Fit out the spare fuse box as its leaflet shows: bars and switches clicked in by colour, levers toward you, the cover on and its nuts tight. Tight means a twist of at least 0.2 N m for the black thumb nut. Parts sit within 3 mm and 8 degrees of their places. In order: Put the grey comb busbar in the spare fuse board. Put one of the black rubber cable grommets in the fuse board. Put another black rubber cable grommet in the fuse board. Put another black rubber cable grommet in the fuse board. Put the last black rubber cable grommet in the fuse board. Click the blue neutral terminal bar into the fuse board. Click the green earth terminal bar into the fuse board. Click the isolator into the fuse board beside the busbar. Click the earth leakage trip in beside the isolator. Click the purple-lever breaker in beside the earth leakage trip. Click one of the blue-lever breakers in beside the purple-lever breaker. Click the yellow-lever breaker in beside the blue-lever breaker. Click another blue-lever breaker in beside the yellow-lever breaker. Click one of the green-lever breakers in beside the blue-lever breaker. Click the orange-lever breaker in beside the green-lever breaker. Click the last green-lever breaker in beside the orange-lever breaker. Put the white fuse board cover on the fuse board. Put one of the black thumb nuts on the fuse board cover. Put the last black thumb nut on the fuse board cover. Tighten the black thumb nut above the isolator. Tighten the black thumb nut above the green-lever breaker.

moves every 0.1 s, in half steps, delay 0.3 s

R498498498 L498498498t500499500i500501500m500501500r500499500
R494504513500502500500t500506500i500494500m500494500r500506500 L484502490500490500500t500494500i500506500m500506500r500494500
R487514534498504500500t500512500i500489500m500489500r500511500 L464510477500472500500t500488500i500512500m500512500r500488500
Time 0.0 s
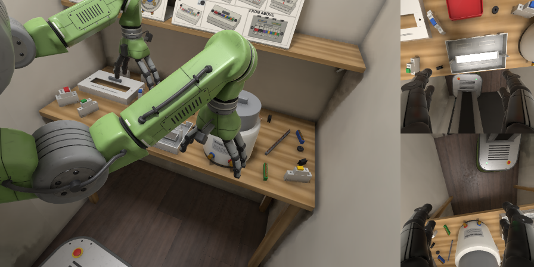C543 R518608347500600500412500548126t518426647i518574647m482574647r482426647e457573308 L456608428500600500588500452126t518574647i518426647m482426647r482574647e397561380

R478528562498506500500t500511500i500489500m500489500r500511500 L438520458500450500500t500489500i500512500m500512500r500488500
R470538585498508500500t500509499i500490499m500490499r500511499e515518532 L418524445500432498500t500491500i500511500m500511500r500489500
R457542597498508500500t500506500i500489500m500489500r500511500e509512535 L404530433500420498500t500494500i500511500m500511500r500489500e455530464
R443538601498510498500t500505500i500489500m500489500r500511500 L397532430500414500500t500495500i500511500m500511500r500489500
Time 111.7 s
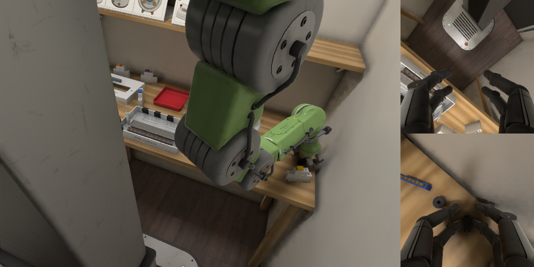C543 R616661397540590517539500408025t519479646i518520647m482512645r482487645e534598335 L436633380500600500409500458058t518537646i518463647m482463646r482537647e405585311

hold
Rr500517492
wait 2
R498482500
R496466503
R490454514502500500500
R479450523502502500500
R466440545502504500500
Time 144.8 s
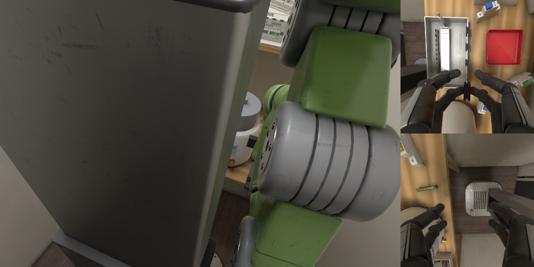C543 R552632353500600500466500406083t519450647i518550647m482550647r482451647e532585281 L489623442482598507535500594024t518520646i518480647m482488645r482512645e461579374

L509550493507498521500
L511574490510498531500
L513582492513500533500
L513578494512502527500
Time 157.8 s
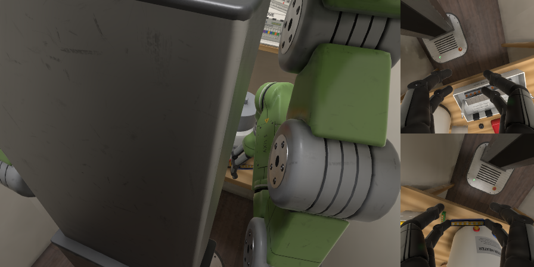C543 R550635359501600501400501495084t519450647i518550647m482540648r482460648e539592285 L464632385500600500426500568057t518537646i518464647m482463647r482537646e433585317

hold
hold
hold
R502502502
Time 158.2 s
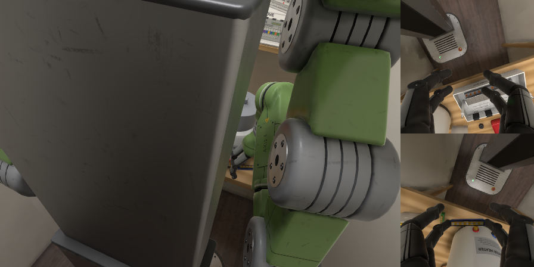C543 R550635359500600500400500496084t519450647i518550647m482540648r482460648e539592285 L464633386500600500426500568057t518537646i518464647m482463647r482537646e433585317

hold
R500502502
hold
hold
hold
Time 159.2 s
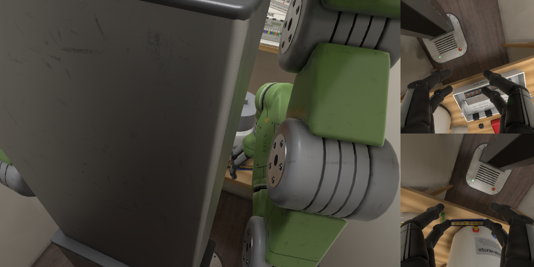C543 R549635359499600500400499495084t519450647i518550647m482540648r482460648e537592286 L463632386499600500426499567057t518537646i518464647m482463647r482537646e431585318

B500554500
L492500503 B500559500
B500562500
B500561500
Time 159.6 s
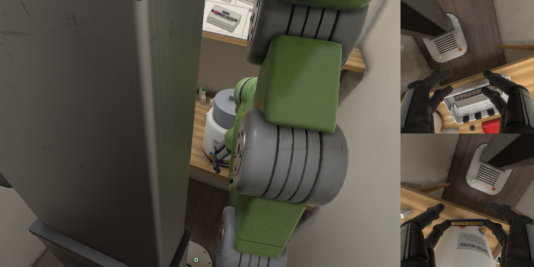C543 R532635365500600500400500495084t519450647i518550647m482540648r482460648e522592292 L446633392500600500426500568057t518537646i518464647m482463647r482537646e416585323

B500558500
B500552500
B500545500
B500535500
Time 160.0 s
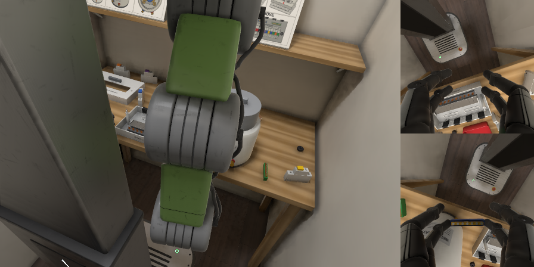C543 R508635374500600500400500495084t519450647i518550647m482540648r482460648e497592301 L422633401500600500426500568057t518537646i518464647m482463647r482537646e392585332

B500523500
B500510500
hold
hold
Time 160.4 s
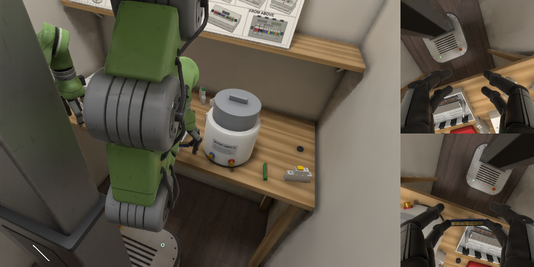C543 R493635380501600500400501495084t519450647i518550647m482540648r482460648e483592306 L407633407501600500426501567057t518537646i518464647m482463647r482537646e377585338

hold
hold
hold
R483504525496504501500
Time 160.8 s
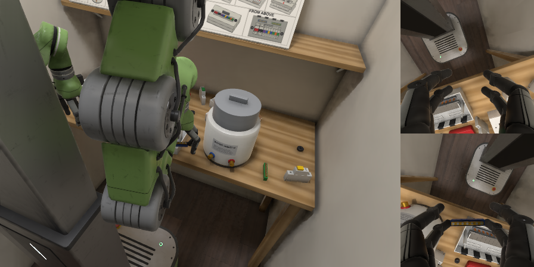C543 R494635379500600500400500496084t519450647i518550647m482540648r482460648e483592306 L408632406500600500426500568057t518537646i518464647m482463647r482537646e377585338

R472510548490508503500
R460516576484512504500
R453518595482514504500
R445520609480516505500
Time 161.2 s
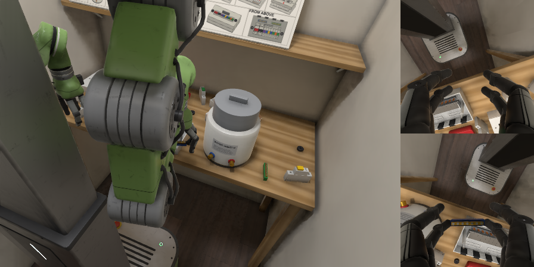C543 R491636384499600497400499498084t519450647i518550647m482540648r482460648e486594312 L407633406500600500426500567057t518537646i518464647m482463647r482537646e377585337

R441520611479518507500
R441518609478520505500
R440518607480520505500
R442520607480520503500e479454638 Le504500499
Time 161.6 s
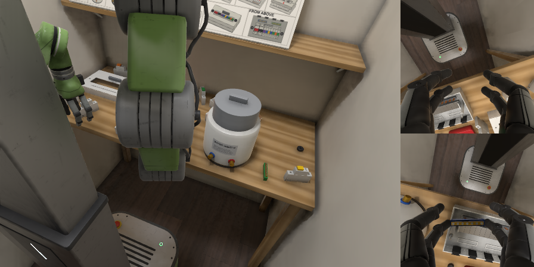C543 R480641404495598482401497510084t519450647i518550647m482540648r482460648e489594341 L408632407500600500426500567057t518537646i518464647m482463647r482537646e377585338

R444522607480520503500e477448639
R447522598482518503500
R455522585486516502500
R467524565490512503500
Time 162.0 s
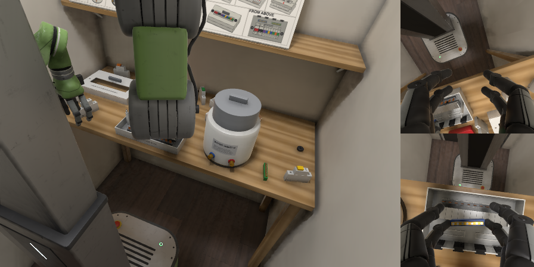C543 R468645426491594467403499524084t519450647i518550647m482540648r482460648e485586370 L407633407500600500426500568057t518537646i518464647m482463647r482537646e377585338

R475528550494510503500
R486528528498506502500
R495526511
R500522500
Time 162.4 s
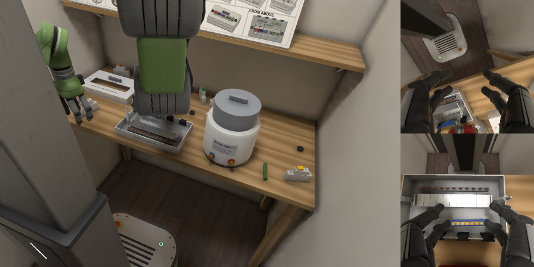C543 R460650440487590458405501532084t519450647i518550647m482540648r482460648e481584391 L407633407500600500426500568057t518537646i518464647m482463647r482537646e377585338

R502518498
hold
R502504500
R502502500
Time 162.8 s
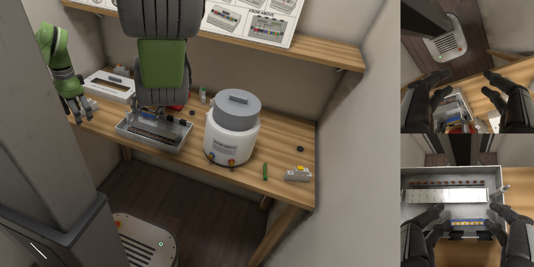C543 R459655442486590458406501533084t519450647i518550647m482540648r482460648e480585393 L407633407500600500426500568057t518537646i518464647m482463647r482537646e377585337

hold
hold
hold
hold
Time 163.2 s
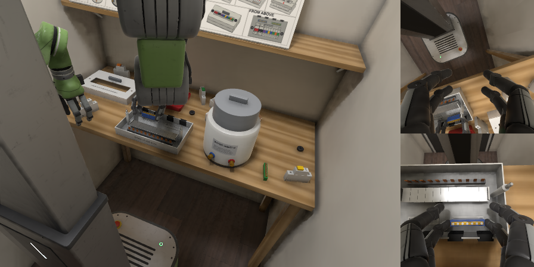C543 R459656442486590459406501533084t519450647i518550647m482540648r482460648e481585393 L407633407500600500426500567057t518537646i518464647m482463647r482537646e377585338

hold
R501498496
R501498494
R501498496
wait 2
R502504498
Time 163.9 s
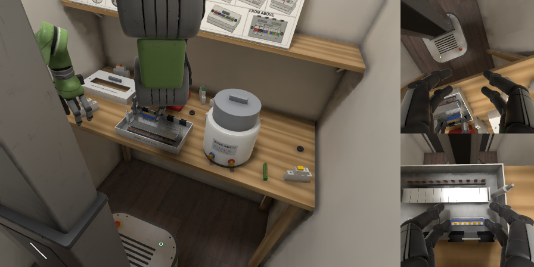C543 R459655441486590459406500533084t519450647i518550647m482540648r482460648e481586392 L407633407500600500426500567057t518537646i518464647m482463647r482537646e377585338

R500510498500502500500
R500512500
R500510500
R502508498
R502506498
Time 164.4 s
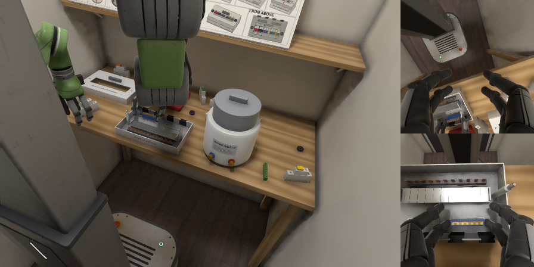C543 R459657441486590459406501534084t519450647i518550647m482540648r482460648e481586393 L407633407500600500426500567057t518537646i518464647m482463647r482537646e377585338

R500504498
R500506498
hold
hold
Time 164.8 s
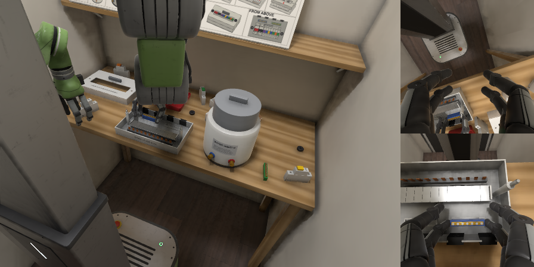C543 R459658442486590459406501534084t519450647i518550647m482540647r482460648e481586393 L407633407500600500426500567057t518537646i518464647m482463647r482537646e377585338

R501506496t500503500i500498500m500508500r500492500
Rm500514500r500486500
Rm500519499r500481499
Rm500511499r500490499
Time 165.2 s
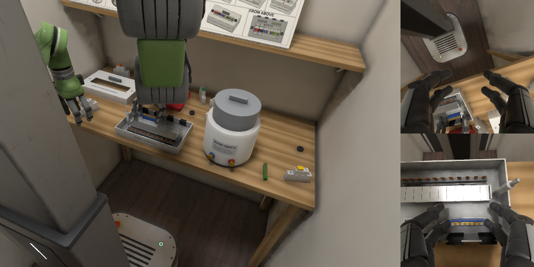C543 R459659442486590459406501534084t519450647i518550647m482540648r482459648e481586393 L407633407500600500426500568057t518537646i518464647m482463647r482537646e377585338

Rm500499499r500502499
Rm500493500r500508500
Rm500493500r500507500
Rm500495500r500504500
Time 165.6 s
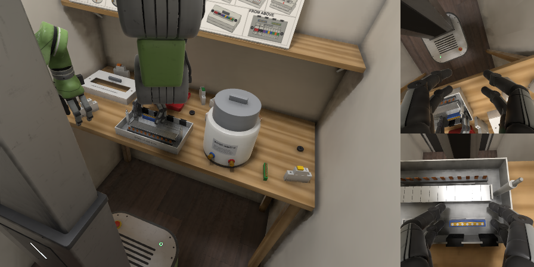C543 R459659441486590459406501534079t519453647i518548647m482556647r482444647e481587393 L407633407500600500426500567057t518537646i518464647m482463647r482537646e377585338

hold
hold
hold
R500488498
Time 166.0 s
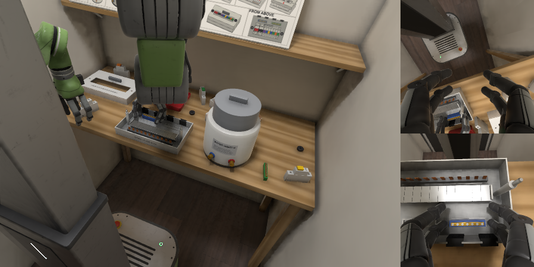C543 R459659441486590459406501534079t519453647i518548647m482548647r482452647e481587393 L407633407500600500426500567057t518537646i518464647m482463647r482537646e377585338

R502476498502500498500
R511472492513498492500
R524476483526498482500
R536482471541498472500
R542486468550496465500
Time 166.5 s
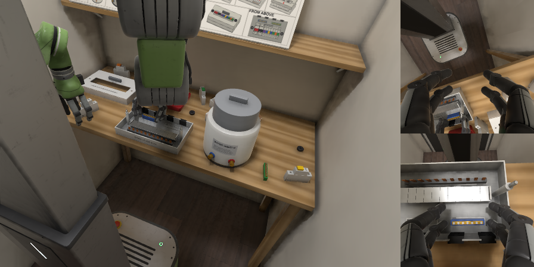C543 R460656441488592462406501534079t519453647i518548647m482548647r482452647e481587390 L407633407500600500426500568057t518537646i518464647m482463647r482537646e377585338

R537496473540496470500
R522504485526498482500
R511514494511500492500
R504520499
